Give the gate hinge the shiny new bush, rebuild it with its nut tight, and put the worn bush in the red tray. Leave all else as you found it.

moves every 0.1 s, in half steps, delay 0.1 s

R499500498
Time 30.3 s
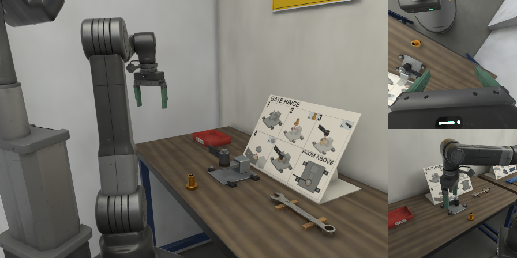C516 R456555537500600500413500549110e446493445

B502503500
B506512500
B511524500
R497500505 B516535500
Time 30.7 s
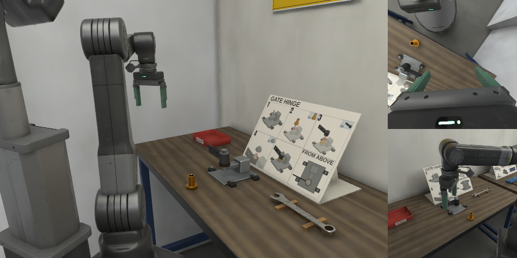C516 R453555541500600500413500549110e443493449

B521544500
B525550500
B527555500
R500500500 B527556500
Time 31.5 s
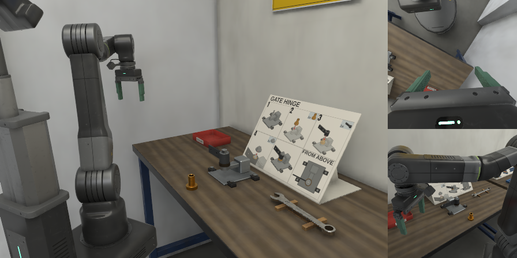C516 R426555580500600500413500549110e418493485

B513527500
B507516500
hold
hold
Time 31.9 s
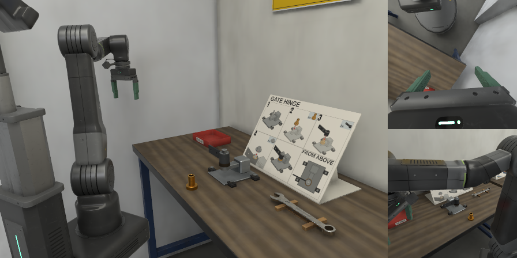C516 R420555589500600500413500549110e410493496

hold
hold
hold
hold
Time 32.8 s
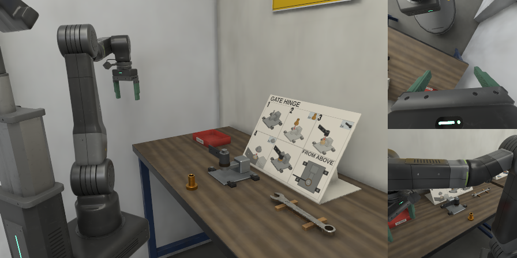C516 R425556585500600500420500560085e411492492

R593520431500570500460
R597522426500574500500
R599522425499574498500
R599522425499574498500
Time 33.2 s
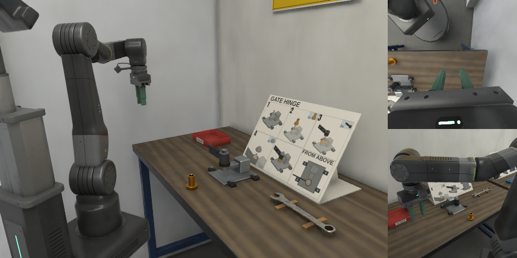C516 R442560572499600500455499589034e412492486

R598522428499574498500
R598522428499574498500
R598522428499574498500
R600522427499576498500
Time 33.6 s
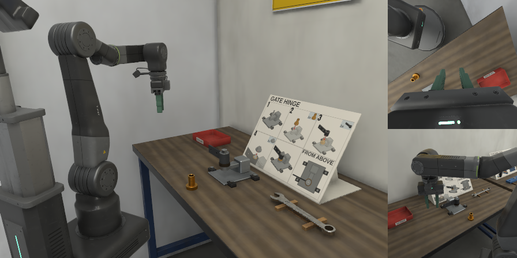C516 R464565557499600500510500600034e412492482

R600522427498576501500
R600522427498574501500
R600522427498574499500
R598522428497574497500
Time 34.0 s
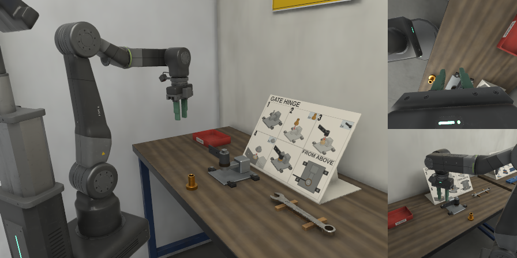C516 R488571539499600501567501574034e417492487

R598522428499574498500
R598522428499574498500
R596522428498572499500
R589520434498568499500
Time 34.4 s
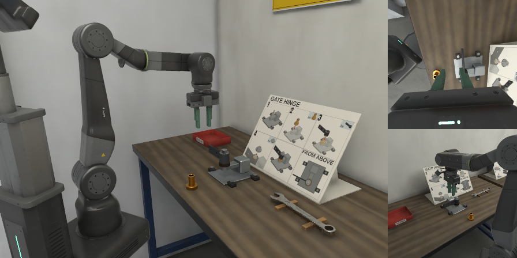C516 R509576524499600501596501527034e428493491

R567514451499552498500
R543508469499532498500
R519504486498514499500
hold
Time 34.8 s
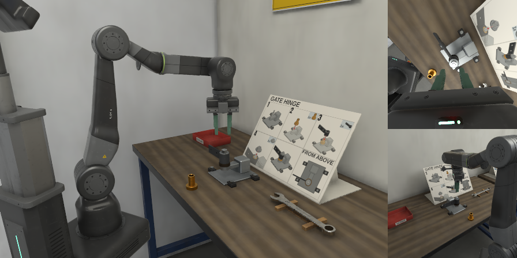C516 R522579514499600501600501494034e436495493

R498498501499500498500
hold
hold
hold
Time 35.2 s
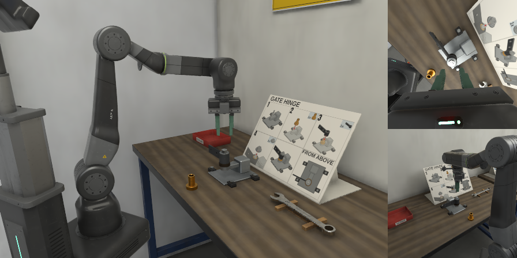C516 R523579514500600500600500493034e436495493

hold
hold
R496498501
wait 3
R498510501
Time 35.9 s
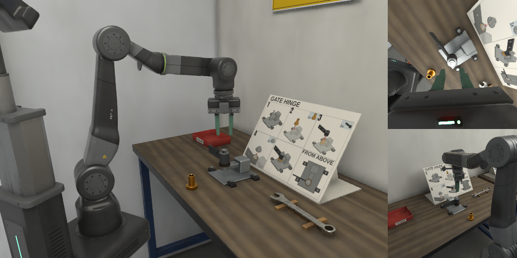C516 R522579515500600500600500493034e436495493

R496522501
R494536502
R494546500
R496548501
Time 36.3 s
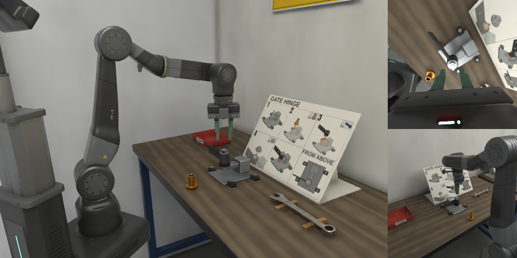C516 R522586515500600500600500493034e438496494

R498546501
R498536501
R498526499
hold
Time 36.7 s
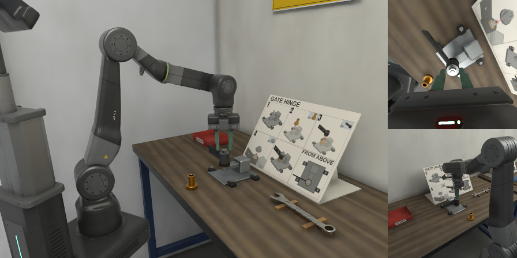C516 R522594515500600500600500493034e440496495

R498502501
hold
R498500501500500500466
hold
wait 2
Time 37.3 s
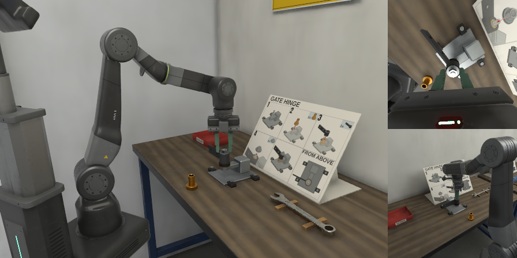C516 R522595515500600500600500493034e441497495

hold
R496498499
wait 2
R496498499500472500500
R498498499500442500500
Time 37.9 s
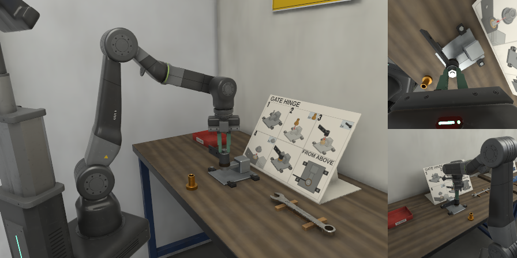C516 R522595515500600500600500496018e441497495

R498498499500416500500
R498498501500400500500
R498498501500392500500
R498498501500390500500
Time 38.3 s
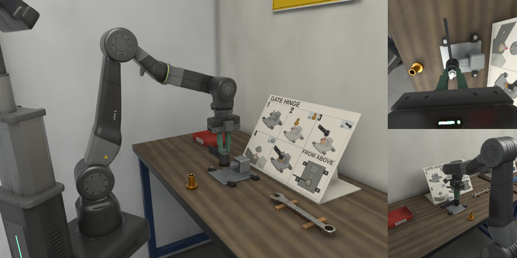C516 R522595515500600500587500549018e441497495

R498498501500390500500
R498498501500390500500
R498498501500390500500
R500498500500392500500
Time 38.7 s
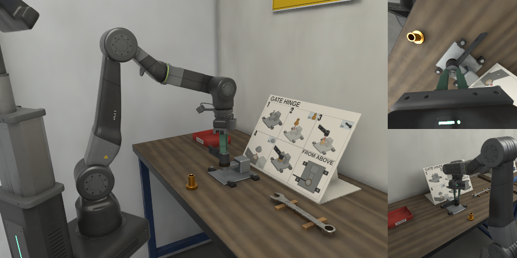C516 R522595515500600500522500597018e441497495

R500498500500392500500
R499498502500390500500
R499498502500390500500
R499498502500390500500
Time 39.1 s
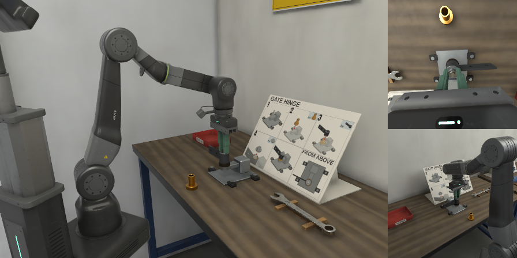C516 R522595514500600500444500583018e441496495

R499498502500390500500
R499498502500390500500
R499498502500392500500
R499498502500392500500
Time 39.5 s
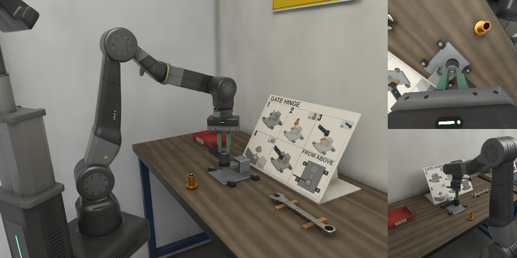C516 R522595514500600500401500514018e440496495

R497498503500390500500
R497498503500390500500
R497498503501390502500
R497498503501394502500
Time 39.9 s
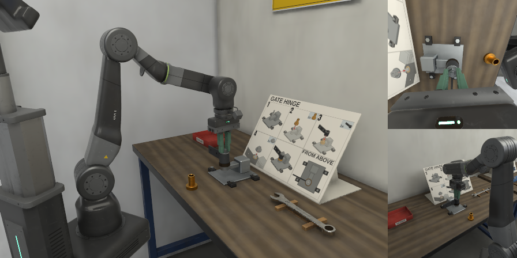C516 R522595514500600500429500430018e441497495

R497498503500410500500
R497498503500430500500
R496498501500460500500
R496498501500486500500
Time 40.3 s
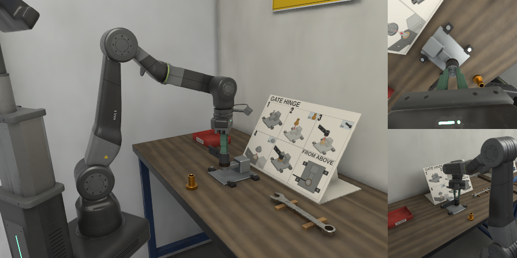C516 R522595515500600500482500402018e441497495

hold
hold
R496498501500500500519
hold
hold
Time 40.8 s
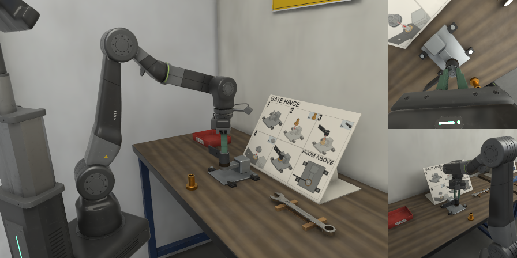C516 R522595515500600500486500401018e441497495

R496498501500502500500
hold
hold
R498500501500516500500
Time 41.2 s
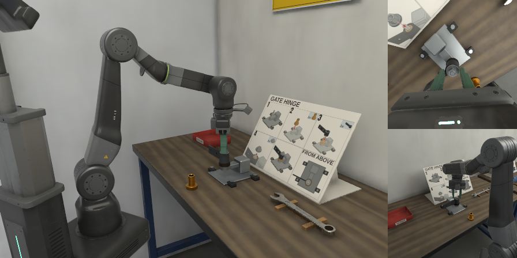C516 R522595515500600500485500401037e441496495

R498500499500542500500
R498500499500570500500
R498500499500594500500
R498500501500606500500
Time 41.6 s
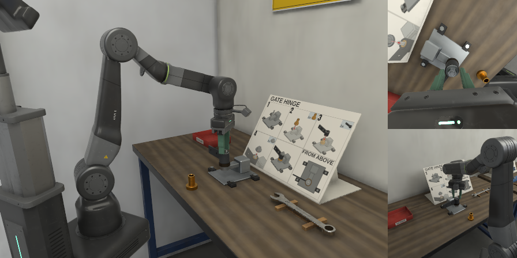C516 R522595515500600500440500420037e441497495

R498498501500610500500
R498498501500612500500
R498498499500612500500
R498500499500610500500
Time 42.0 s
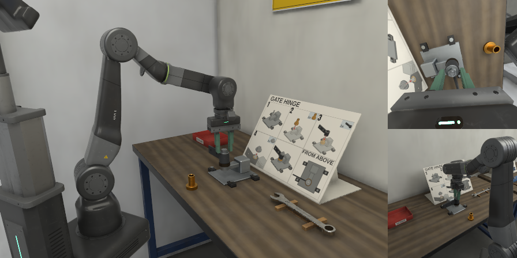C516 R522595515500600500400500491037e441497495

R498500501500610500500
R498498501498610501500
R498498501498610501500
R498498501500612500500
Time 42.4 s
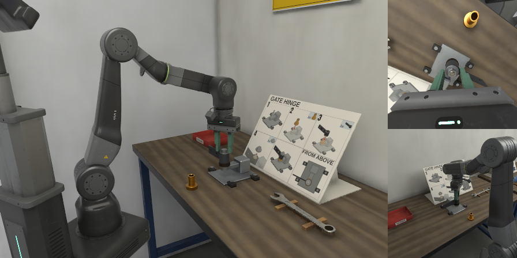C516 R522595515500600500426500568037e441497495

R498500499500612500500
R498500499500610500500
R498498501500610500500
R498498501500612500500
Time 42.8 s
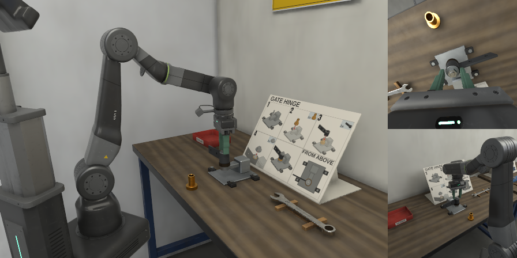C516 R522595515500600500501500600037e441497495

R498498501500612500500
R498500501500610500500
R498498501500610500500
R498498499500610500500
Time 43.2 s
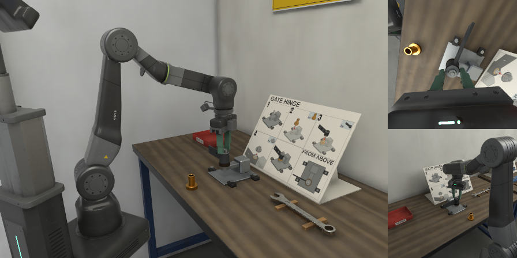C516 R522595515499600500575500566037e441497495

R499498498499610498500
R498500501499612498500
R498500501500612500500
R498498501500604500500
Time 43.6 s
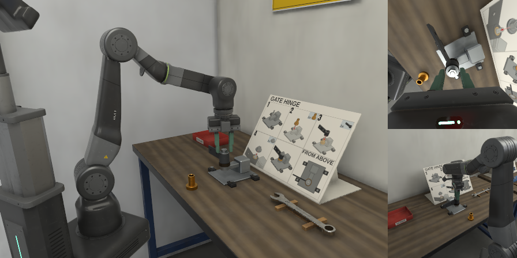C516 R522595515500600500600500498037e441496495

R498498499500590500500
R498498499500568500500
R498500501500542500500
R498500501500522500472
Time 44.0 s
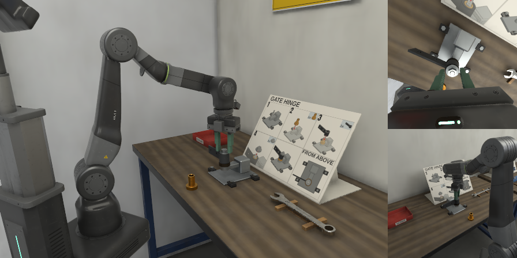C516 R522595515500600500580500440037e441497495

hold
hold
R498498501
hold
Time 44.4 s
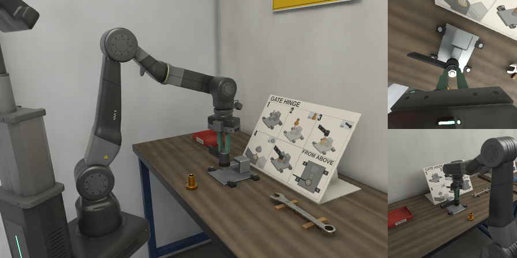C516 R522595514500600500578500437018e441497495

hold
R498498501500484500500
R498498501500458500500
R498498501500428500500
R498498501500404500500
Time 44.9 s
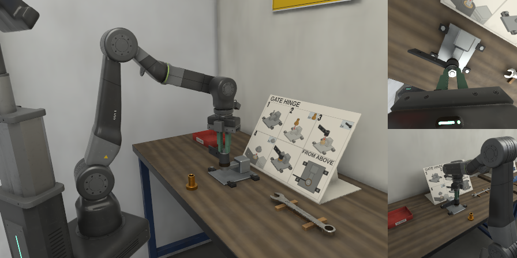C516 R522595514500600500586500449018e441497495

R498498501500390500500
R498498501500386500500
R498498501500386500500
R498498501500388500500
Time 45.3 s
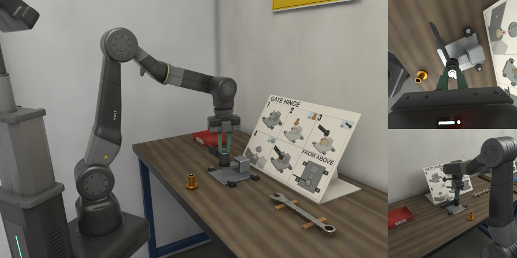C516 R522595514500600500594500535018e441497495

R498498501500386500500
R496498501500386500500
R496498501500386500500
R496498501500386500500
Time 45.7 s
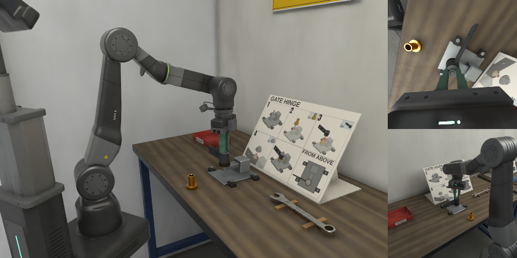C516 R522595515500600500535500594018e441497495

R496498501500386500500
R496498499501386502500
R496498499501386502500
R496498499500388500500
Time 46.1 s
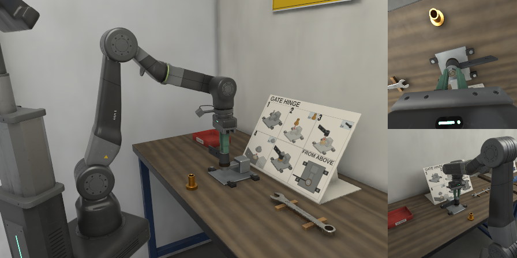C516 R522595515500600500452500587018e441497495

R498498499500388500500
R498498499500386500500
R498498499500386500500
R498498499500386500500
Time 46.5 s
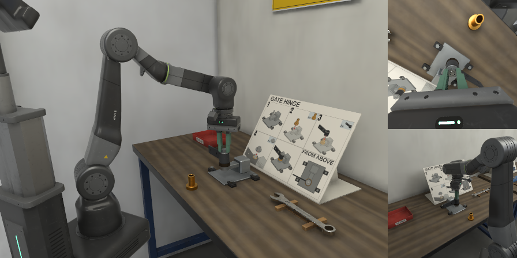C516 R522595515500600500402500521018e441497495

R498498499500386500500
R498498499500386500500
R498498499500386500500
R498498499500386500500
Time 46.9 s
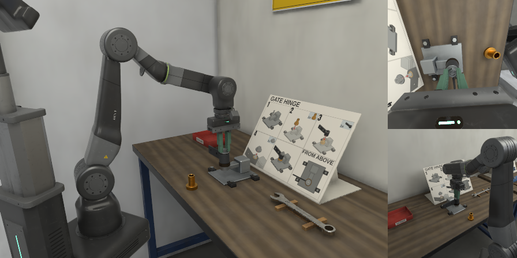C516 R522595515500600500414500448018e440496495

R498498499500396500500
R498498499500416500500
R498498501500444500500
R498498501500474500500
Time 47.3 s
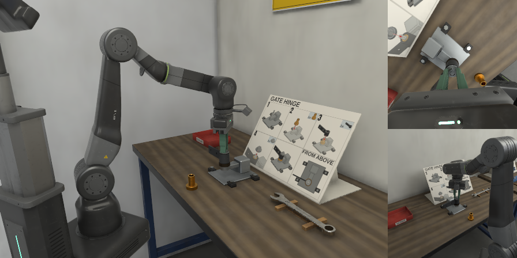C516 R522595515500600500478500402018e440496495

hold
hold
R498498501500500500519
hold
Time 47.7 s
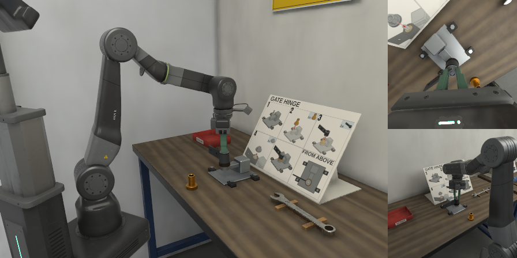C516 R522595515500600500485500401018e440496495

hold
hold
R498500499500504500500
R498500499500528500500
